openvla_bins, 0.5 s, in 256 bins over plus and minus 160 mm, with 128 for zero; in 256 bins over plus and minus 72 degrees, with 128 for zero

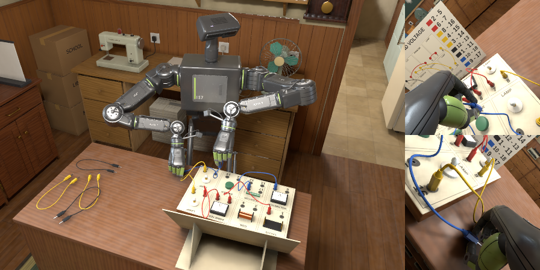R -101 187 1551, -2 82 58, 4 58 -81, 1, tips 18 35 106, 19 58 107, 6 43 74, -10 41 65, -21 39 59. L 70 111 1381, -1 81 58, 34 -54 77, 0, tips 12 -39 124, 16 -59 125, 7 -45 62, -10 -43 56, -22 -41 51. Base. Camera 1827, 1 -82 -58

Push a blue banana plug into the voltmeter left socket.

128 109 114 128 128 128 0 128 133 125 128 124 125 128 128 125 128 128 124 128 129 125 128 128 128 128 128 128 0 128 128 128 128 128 128 128 128 128 128 128 128 128 128 128 128 128 128
